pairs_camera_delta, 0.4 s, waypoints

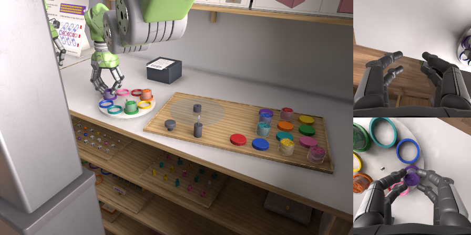R -252 -106 1002, -1 86 52, -99 -9 13, 21, tips 19 -18 146, 18 18 146, -18 18 146, -18 -19 146. L -465 -201 988, -1 86 51, 96 16 -25, 40, tips 18 28 147, 18 -28 147, -18 -28 146, -18 28 147. Base. Camera 1277, 1 -86 -52

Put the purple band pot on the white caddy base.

R: position x=+8 y=-19 z=-15 grip=+26 thumb thumb_x=-1 thumb_y=-13 thumb_z=+0 index index_x=+0 index_y=+14 index_z=+0 middle middle_x=+0 middle_y=+14 middle_z=+0 ring ring_x=+0 ring_y=-13 ring_z=+0 | L: position x=+0 y=+0 z=+0 grip=+1 thumb thumb_x=+0 thumb_y=+0 thumb_z=+0 index index_x=+0 index_y=+0 index_z=+0 middle middle_x=+0 middle_y=+0 middle_z=+0 ring ring_x=+0 ring_y=+1 ring_z=+0 | base forward=+0 left=+0 turn_left=+0.0
